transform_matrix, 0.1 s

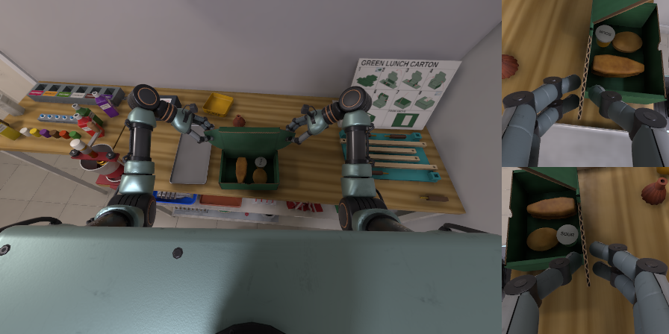R 528 -136 179, 4 66 -75, 100 -7 0, 8, tips 0 -12 146, 12 12 146, -12 15 146. L 527 161 179, 4 -66 -75, -100 -6 0, 7, tips 0 12 145, 12 -13 146, -12 -13 146. Base. Head 1 63. Camera 118 1 723, 45 1 -89, 2 -100 0
right matrix: 0.052 0.998 0.044 0.528 0.751 -0.068 0.657 -0.136 0.659 -0.001 -0.752 0.179; gripper: 0.008; thumb: 0.000 -0.012 0.146; index: 0.012 0.012 0.146; middle: -0.012 0.015 0.146
left matrix: 0.045 -0.998 0.044 0.527 -0.747 -0.063 -0.662 0.161 0.663 -0.004 -0.748 0.179; gripper: 0.007; thumb: 0.000 0.012 0.145; index: 0.012 -0.013 0.146; middle: -0.012 -0.013 0.146
base: 0.000 0.000 0.000
head: 0.016 1.099

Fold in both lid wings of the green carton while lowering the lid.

right matrix: 0.167 0.981 0.097 0.520 0.743 -0.190 0.642 -0.134 0.649 -0.035 -0.760 0.179; gripper: 0.000; thumb: 0.000 -0.007 0.146; index: 0.012 0.007 0.146; middle: -0.012 0.011 0.146
left matrix: 0.163 -0.982 0.100 0.520 -0.740 -0.188 -0.646 0.160 0.653 0.032 -0.757 0.179; gripper: 0.000; thumb: 0.000 0.007 0.145; index: 0.012 -0.008 0.146; middle: -0.012 -0.009 0.146
head: 0.019 1.099
